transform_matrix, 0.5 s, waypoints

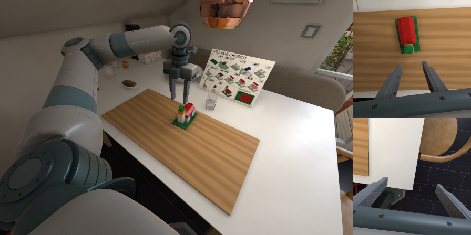R 420 -310 331, 0 0 -100, 0 -100 0, 128. L 525 360 210, 0 0 -100, 12 -99 0, 54. Base. Head 38 43. Camera 119 52 573, 57 45 -69, 62 -78 0
right matrix: 1.000 0.000 -0.003 0.420 0.000 -1.000 0.000 -0.310 -0.003 0.000 -1.000 0.331; gripper: 0.128
left matrix: 0.993 0.119 0.003 0.525 0.119 -0.993 0.003 0.360 0.003 -0.003 -1.000 0.210; gripper: 0.054
base: 0.000 0.000 0.000
head: 0.671 0.755

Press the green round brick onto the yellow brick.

right matrix: 1.000 0.000 -0.003 0.420 0.000 -1.000 0.001 -0.310 -0.003 -0.001 -1.000 0.331
left matrix: 0.993 0.119 -0.003 0.479 0.119 -0.993 0.000 0.348 -0.004 0.000 -1.000 0.248; gripper: 0.099
